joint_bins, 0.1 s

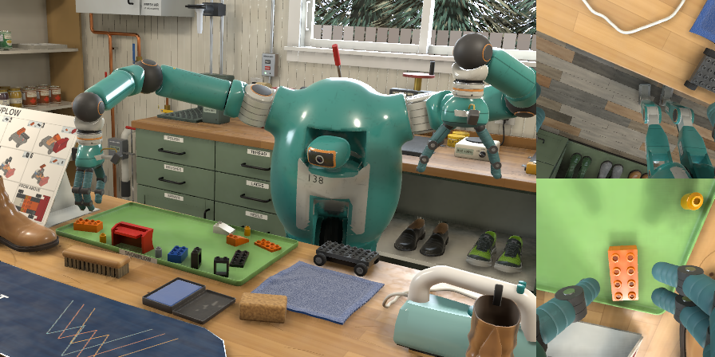R joints 82 100 -84 82 107 -79 1, 407 -576 82, 0 0 -100, 100 -4 0, 41, tips 0 -29 146, 12 29 147, -12 29 147. L joints 101 67 -61 84 -78 110 -47, 493 272 254, 0 1 -100, 0 -100 -1, 126, tips 0 75 145, 12 -74 147, -12 -74 147. Torso joints 480. Base. Camera 1728 71 541, -95 -15 -26, -17 99 4

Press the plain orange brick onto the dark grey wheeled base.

123 126 127 125 129 133 123 82 128 128 128 128 128 128 128 128 128 128 128 128 128 128 128 128 255 128 128 128 128 128 128 128 128 128 128 128 128 128
